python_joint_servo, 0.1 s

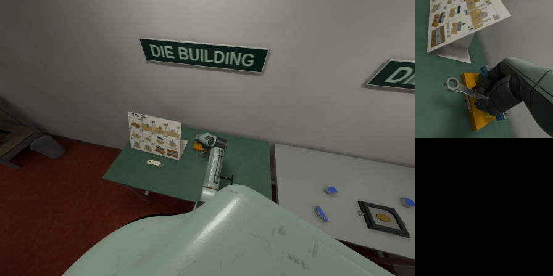R joints 68 15 88 25 -69 -51, 388 -515 125, 2 -17 -98, 93 -36 8, 13, tips 18 37 149, 30 66 149, 8 72 149, -13 52 68. Torso joints 816. Base. Head -56 52. Camera 71 -62 940, 35 -51 -79, -83 -56 0
arm.servo_j([1.183, 0.270, 1.543, 0.437, -1.212, -0.888])
arm.gripper.move(0.013)
arm.move_thumb(0.018, 0.037, 0.149)
arm.move_index(0.030, 0.066, 0.149)
arm.move_middle(0.008, 0.072, 0.149)
arm.move_ring(-0.013, 0.052, 0.068)
torso.move(0.816)
base.move(0.000, 0.000, 0.000)
head.move(-0.974, 0.909)

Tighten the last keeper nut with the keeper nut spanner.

arm.servo_j([1.129, 0.263, 1.552, 0.330, -1.142, -0.718])
arm.gripper.move(0.000)
arm.move_thumb(0.022, 0.057, 0.143)
arm.move_index(0.029, 0.060, 0.147)
arm.move_middle(0.007, 0.064, 0.146)
arm.move_ring(-0.013, 0.051, 0.068)
head.move(-0.973, 0.909)
